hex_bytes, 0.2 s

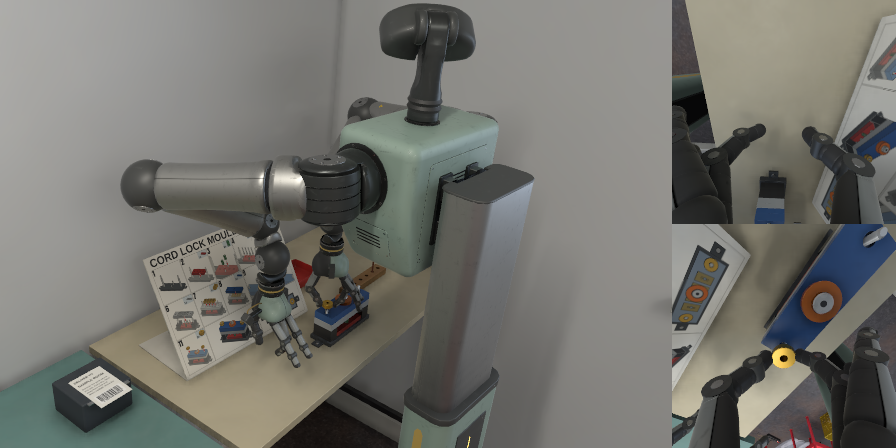R 49 900 1392, 1 100 -1, 100 -1 6, 22, tips 0 -21 144, 23 87 141, 0 19 146, -23 80 145. L -86 925 1231, 0 100 0, -80 0 60, 42, tips 0 30 145, 23 -102 129, 0 -29 147, -23 -100 131. Base. Camera 1018, 3 44 90, 100 -8 0

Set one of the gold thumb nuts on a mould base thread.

8067FC820800800800F1A800800800800800800800800800800800800800800800800800800AB5800800800800800800800800800800800800800800800
